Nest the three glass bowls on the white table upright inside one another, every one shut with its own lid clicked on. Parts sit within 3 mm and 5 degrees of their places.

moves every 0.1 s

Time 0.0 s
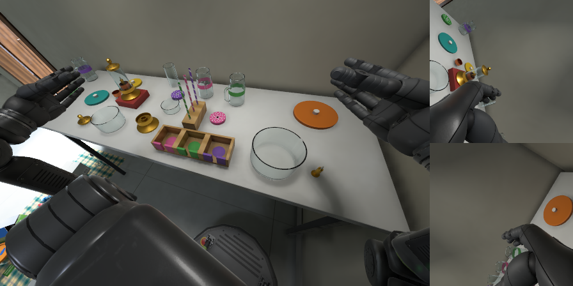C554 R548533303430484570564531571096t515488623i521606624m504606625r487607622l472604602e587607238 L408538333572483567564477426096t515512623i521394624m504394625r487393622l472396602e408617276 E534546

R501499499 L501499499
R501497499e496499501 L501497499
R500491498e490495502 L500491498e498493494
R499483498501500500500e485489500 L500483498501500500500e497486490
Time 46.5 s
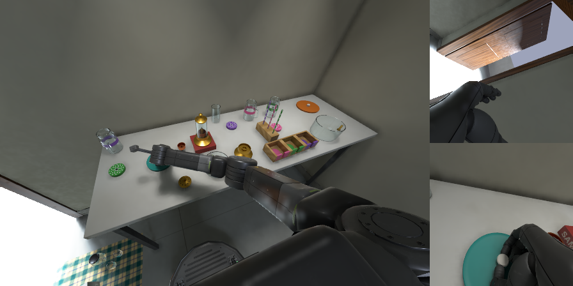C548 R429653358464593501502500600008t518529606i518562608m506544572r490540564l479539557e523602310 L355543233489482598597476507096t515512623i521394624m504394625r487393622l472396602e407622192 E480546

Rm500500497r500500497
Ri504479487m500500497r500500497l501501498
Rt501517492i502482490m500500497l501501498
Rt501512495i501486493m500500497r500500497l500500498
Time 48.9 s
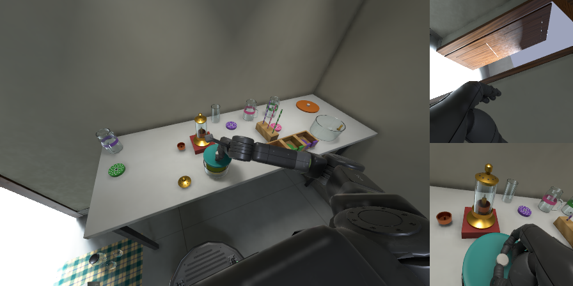C548 R506629350464593505514500599008t518530607i518562609m506545562r490544555l478543550e595596307 L354543233489482598597477507096t515512623i521394624m504394625r487393622l472396602e406622192 E480546

R530506522m500500501r500500501
R517504515
R508502508500501500500
hold
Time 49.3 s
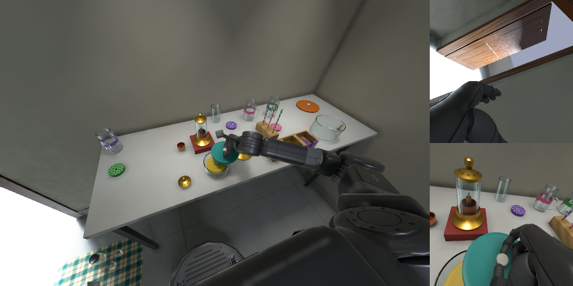C548 R512630355464593505514500599008t518530607i519562609m506545562r490544556l478543550e602591304 L355543233489482598597477507096t515512623i521394624m504394625r487393622l472396602e406622192 E480546

hold
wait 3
R499500501
hold
R499500501
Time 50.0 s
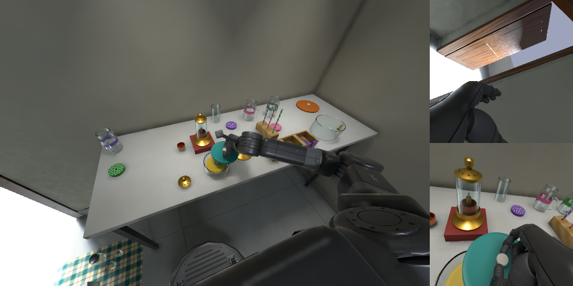C548 R512630355464593505515500599008t518530607i519562609m506545562r490544556l478543550e602591304 L355543233489482598597477507096t515512623i521394624m504394625r487393622l472396602e406622192 E480546

hold
hold
hold
R491502494500500499500
R482504487
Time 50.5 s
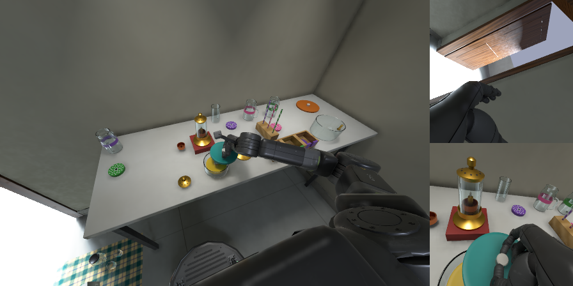C548 R510631353465594505515500599008t518530607i519562609m506545562r490544556l478543550e600592305 L354543233489482598597477507096t515512623i521394624m504394625r487393622l472396602e405622192 E480546

R476506483501500498500t501511495i501486492l500499501
R479508485
R485511489
R493513495i503487492l501500500
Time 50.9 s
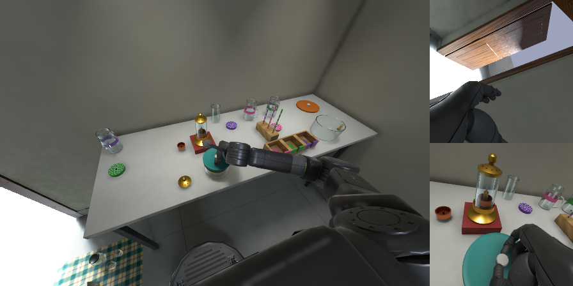C548 R503634348466594506515499599009t519530607i518562609m506545562r490544556l478542551e593598306 L355543233489482598597476507096t515512623i521394624m504394625r487393622l472396602e406622192 E480546

R499514499
R501513500
R500508500
R500503501
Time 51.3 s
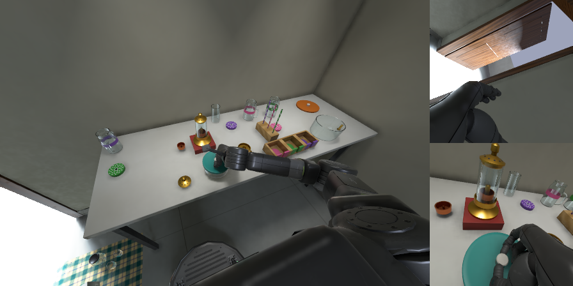C548 R502639347466594506515499599008t519530607i519562609m506545562r490544556l478542551e593600305 L355543233489482598597477507096t515512623i521394624m504394625r487393622l472396602e406622192 E480546

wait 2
R501502501
R501504501
R501507501t500512494i502486491
R500510501t501515493i503483490
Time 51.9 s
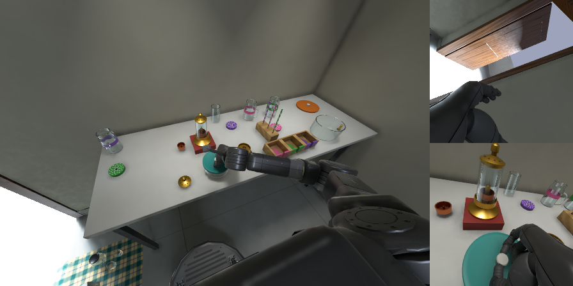C548 R502639348466594507515498599009t519530607i518562608m506545562r490544556l478542551e593601305 L355543233489482598597476507096t515512623i521394624m504394625r487393622l472396602e406622192 E480546

R501513501t501517492i503482489
R501515501t501519491i504480488
R501517501t501521489i505478487
R501518501t501522488i504477486
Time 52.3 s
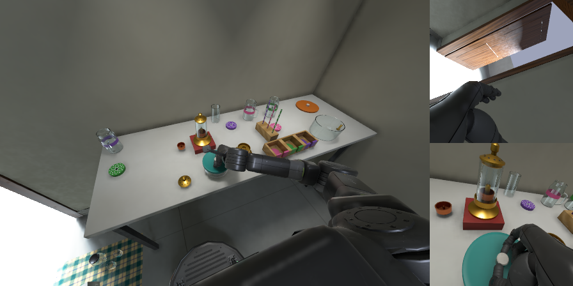C547 R502640348465594507515498599009t520530606i519562608m506545562r490544556l478542551e593601305 L354543234489482598597476507096t515512623i521394624m504394625r487393622l472396602e406622193 E480546

hold
R501519501498500498500
hold
R500519501
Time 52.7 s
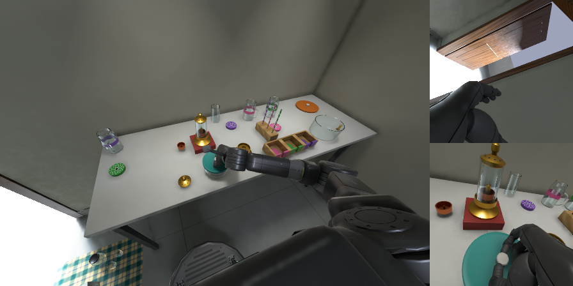C547 R502640349466594507514498599009t520530606i519562607m506545562r490544556l478542551e593601306 L354543234489482598597476507096t515512623i521394624m504394625r487393622l472396602e405622193 E480546

hold
hold
R500500502
R501496501
R502482501
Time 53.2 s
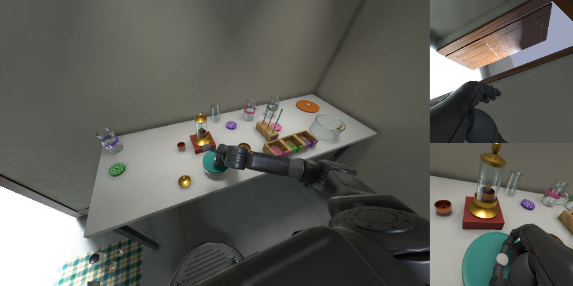C547 R503639348467594506514499599009t520530607i519562608m506545562r490544556l478542551e592601306 L354543234489482598597476507096t515512623i521394624m504394625r487393622l472396602e405622193 E480546

R507464500500499501500
R518451502500497501500
R530451504500496501500e530464500
R540459506499496500500e540458492
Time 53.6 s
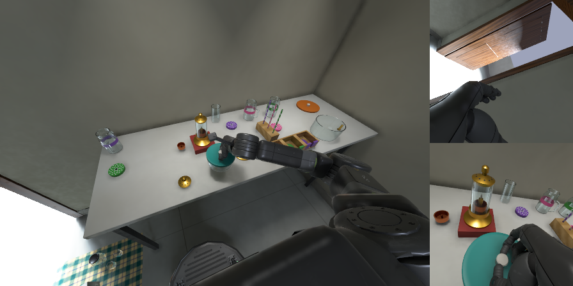C548 R509624348466594504511500599008t519530607i519562609m506545562r490544556l478542551e599592306 L355543233489482598597476507096t515512623i521394624m504394625r487393622l472396602e406621192 E480546

R546466508499496501500e545454482
R545475507499496501500e542457476
R541480506499497500500e536458476
R531485505499498500500e526467480
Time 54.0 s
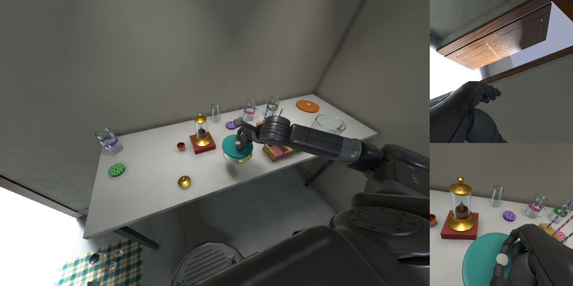C548 R526613350465594501506501600008t518530607i519562609m506545562r490544556l478542551e616575297 L354543233489482598597477507096t515512623i521394624m504394625r487393622l472396602e405622192 E480546

R522489504
R511494503500499500500
hold
hold
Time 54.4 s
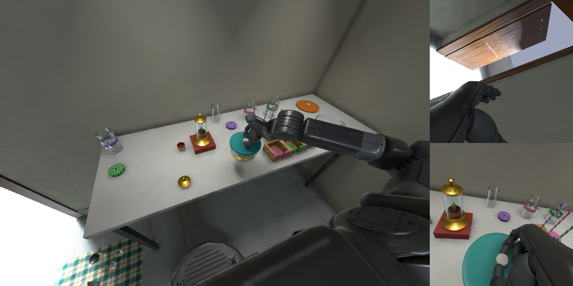C548 R532610351465594501505501600008t518530607i519562609m506545562r490544556l478542551e620568293 L354542233489482598597477507096t515512623i521394624m504394625r487393622l472396602e405622192 E480546

R500499501t502523486i504478484
hold
hold
hold
